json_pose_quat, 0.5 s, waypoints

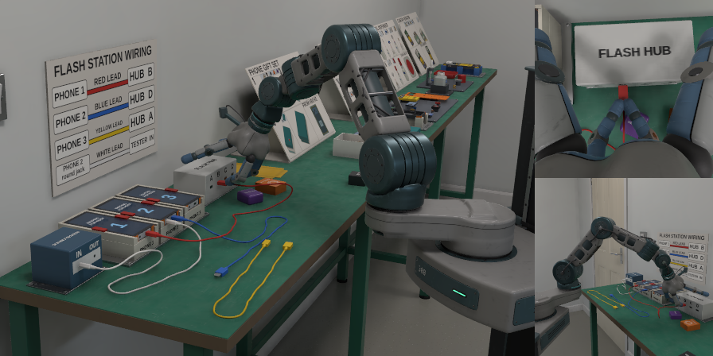R 310 -612 60, 29 -38 -88, -94 7 -34, 116, tips 0 -126 136, 128 0 134, 0 9 154, -10 0 154. Base. Camera 1118 1113 645, -45 -84 -29, -89 46 3
{"arm": {"position": [0.310, -0.612, 0.060], "rotation": [0.015, 0.633, -0.733, 0.248], "gripper": 0.116, "thumb": [0.000, -0.126, 0.136], "index": [0.128, 0.000, 0.134], "middle": [0.000, 0.009, 0.154], "ring": [-0.010, 0.000, 0.154]}, "base": [0.000, 0.000, 0.000]}

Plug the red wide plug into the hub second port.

{"arm": {"position": [0.308, -0.610, 0.059], "rotation": [0.016, 0.633, -0.731, 0.253], "gripper": 0.101, "thumb": [0.000, -0.126, 0.135], "middle": [-0.001, 0.000, 0.149], "ring": [0.002, 0.000, 0.146]}}
